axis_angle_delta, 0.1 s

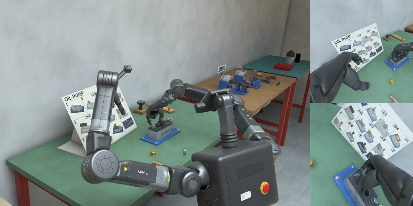R 596 54 93, 0 -1 -100, 68 74 -1, 13, tips 15 27 125, 15 66 125, 7 43 74, -10 40 66, -21 39 60. L 458 331 260, 8 -50 -87, -99 -17 1, 70, tips 15 -4 125, 24 -89 126, 6 -89 126, -10 -40 66, -22 -39 60. Base. Camera -636 844 714, 80 -51 -33, -52 -85 5

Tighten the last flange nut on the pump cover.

right position: -0.1 0.1 -0.3; gripper: 1.3; thumb: 0.0 0.0 0.0; index: 0.0 0.0 0.0; ring: 0.0 0.0 0.0; little: 0.0 0.0 0.0
left position: 0.0 0.0 0.0; gripper: 7.0; thumb: 0.0 0.1 0.0; index: 0.0 0.0 0.0; middle: 0.0 0.0 0.0; ring: 0.0 0.0 0.0; little: 0.1 -0.1 0.0
base: 0.0 0.0 0.0
